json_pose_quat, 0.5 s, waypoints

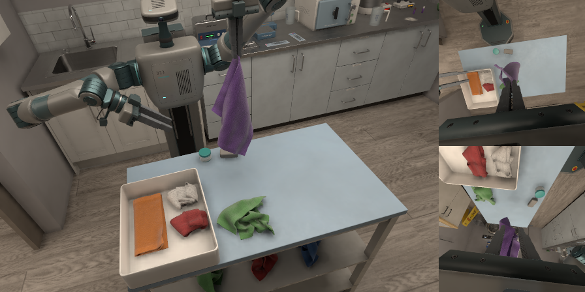R 535 -77 1177, 7 76 -64, -100 8 -1, 37. L 539 185 1393, 0 0 -100, 0 100 0, 3. Base. Camera 1363 -64 1761, -74 15 -66, 26 96 -7
{"right": {"position": [0.535, -0.077, 1.177], "rotation": [0.312, -0.615, 0.665, 0.285], "gripper": 0.037}, "left": {"position": [0.539, 0.185, 1.393], "rotation": [0.002, 0.001, -1.000, 0.001], "gripper": 0.003}, "base": [0.000, 0.000, 0.000]}

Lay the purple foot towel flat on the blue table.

{"right": {"position": [0.535, -0.078, 1.177]}, "left": {"position": [0.539, 0.184, 1.393], "rotation": [0.002, 0.000, -1.000, 0.002], "gripper": 0.006}, "base": [0.000, 0.145, 0.002]}
